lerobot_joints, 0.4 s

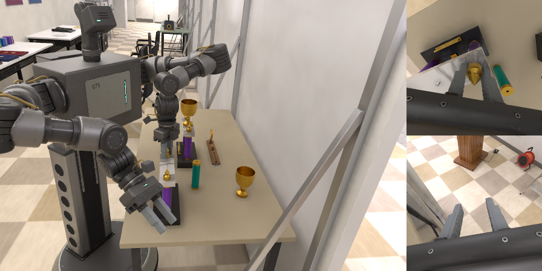R joints 111 43 -120 123 -57 -50 149, 615 -287 269, 82 -4 -57, 11 -97 22, 40. L joints 109 7 -103 133 -70 6 -144, 349 72 208, 1 0 -100, -1 100 0, 26. Torso joints 728. Base. Camera 930 -713 786, -42 79 -45, 86 50 7
{"right_j1.pos": 110.7, "right_j2.pos": 42.9, "right_j3.pos": -119.6, "right_j4.pos": 123.5, "right_j5.pos": -56.5, "right_j6.pos": -49.9, "right_j7.pos": 149.1, "right_grip.pos": 37, "left_j1.pos": 108.9, "left_j2.pos": 7.3, "left_j3.pos": -102.6, "left_j4.pos": 133.3, "left_j5.pos": -70.3, "left_j6.pos": 6.1, "left_j7.pos": -144.3, "left_grip.pos": 24, "t1.pos": 727.6, "forward.pos": 0.0, "left.pos": 0.0, "turn_left.pos": 0.0}

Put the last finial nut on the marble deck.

{"right_j1.pos": 110.7, "right_j2.pos": 42.8, "right_j3.pos": -119.6, "right_j4.pos": 123.5, "right_j5.pos": -56.7, "right_j6.pos": -49.8, "right_j7.pos": 149.3, "right_grip.pos": 37, "left_j1.pos": 109.0, "left_j2.pos": 7.7, "left_j3.pos": -103.0, "left_j4.pos": 133.6, "left_j5.pos": -69.7, "left_j6.pos": 5.7, "left_j7.pos": -166.9, "left_grip.pos": 15, "t1.pos": 727.3, "forward.pos": 0.0, "left.pos": 0.0, "turn_left.pos": 0.0}
